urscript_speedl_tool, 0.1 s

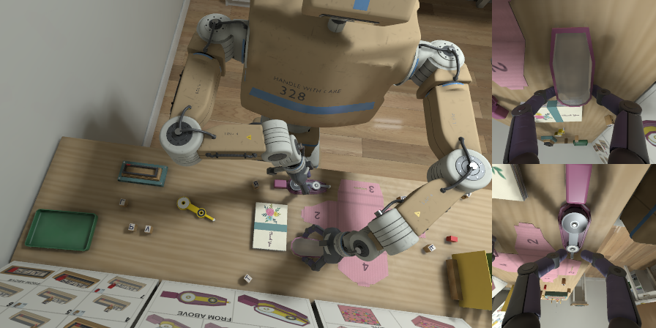R 226 832 290, 46 89 -1, 2 0 100, 21, tips 0 -19 146, 0 18 147. L 212 872 92, -40 91 5, -10 0 -99, 49, tips 0 33 145, 0 -33 146. Base. Camera 1693, 4 92 38, 100 -4 0

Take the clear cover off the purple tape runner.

speedl(in_tool([0.028, -0.001, 0.053, 0.03, 0.00, 0.08]), a=5) # right
rq_move(212) # right
set_thumb([0.000, 0.000, 0.000]) # right
set_index([0.000, 0.000, 0.000]) # right
speedl(in_tool([0.000, 0.000, 0.000, 0.00, 0.00, 0.00]), a=5) # left
rq_move(184) # left
set_thumb([0.000, 0.150, 0.050]) # left
set_index([0.000, -0.220, 0.090]) # left
set_base([0.000, 0.000, 0.00])
